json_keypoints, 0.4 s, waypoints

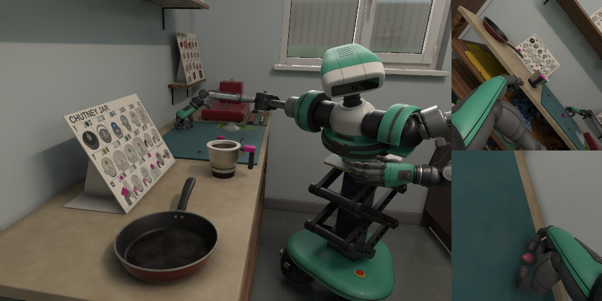R 511 -745 806, 0 -24 -97, 100 -4 1, 19, tips 17 23 107, 17 71 108, 7 43 74, -10 40 66, -22 39 60. L 378 228 904, -5 -100 -4, -100 5 2, 96, tips 15 22 118, 21 -115 119, 4 -116 120, -13 -116 117, -28 -112 96. Base. Camera 1300 718 1244, -56 -76 -32, -81 59 3
{"right": {"points": [511.7, -715.6, 922.9, 491.8, -743.8, 806.4, 530.4, -745.4, 806.6], "thumb": [17.1, 23.1, 106.6], "index": [17.0, 70.6, 107.5], "middle": [6.6, 43.0, 74.3], "ring": [-9.6, 40.4, 65.7], "little": [-21.7, 39.0, 59.5]}, "left": {"points": [384.5, 347.6, 909.2, 320.2, 230.9, 904.9, 436.0, 224.9, 902.9], "thumb": [15.5, 21.7, 117.9], "index": [20.6, -114.9, 119.0], "middle": [3.6, -115.5, 119.9], "ring": [-12.6, -115.5, 116.7], "little": [-28.3, -112.5, 96.5]}, "base": [0.0, 0.0, 0.000]}

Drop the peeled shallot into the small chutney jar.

{"right": {"points": [511.4, -716.4, 922.5, 495.5, -744.7, 806.0, 525.7, -746.0, 806.1], "thumb": [17.1, 28.0, 105.7], "index": [17.2, 62.1, 107.5], "middle": [6.5, 43.0, 74.4], "ring": [-9.7, 40.6, 65.1], "little": [-21.6, 39.0, 59.5]}, "left": {"points": [384.6, 347.6, 909.2, 320.4, 230.9, 904.9, 436.2, 224.8, 902.8], "thumb": [15.4, 21.8, 117.8], "index": [21.4, -114.3, 119.1], "middle": [3.6, -115.4, 119.9], "ring": [-12.6, -115.6, 116.7], "little": [-28.4, -112.8, 96.2]}}
